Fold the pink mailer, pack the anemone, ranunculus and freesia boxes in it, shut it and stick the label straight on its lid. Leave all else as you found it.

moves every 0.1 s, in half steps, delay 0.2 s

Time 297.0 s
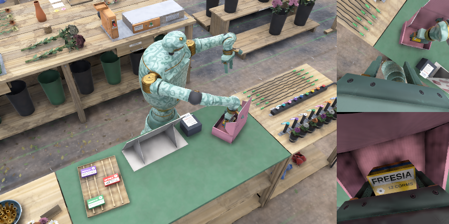C547 R602901591499600500442500419095e536820577 L601826653516596479441492419060e608807727

R498528501500500500516
R498516501
hold
R500500500
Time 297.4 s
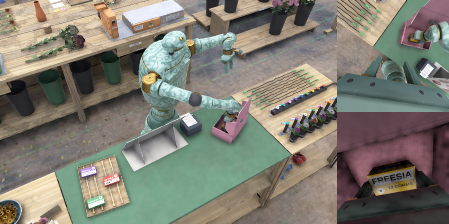C547 R602907591500600500442500418110e536825579 L601826653516596479441492419060e608807727

R500494500
R498470501
R498442501
R500414500
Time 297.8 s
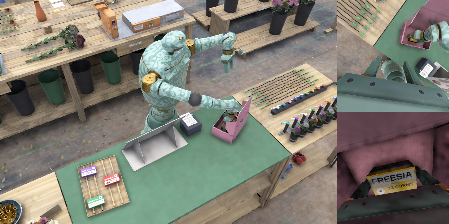C547 R602905591500600500442500418110e536823578 L601827653516596479441492419060e608807727

R500402500
R498410501
R498434501
R498464501
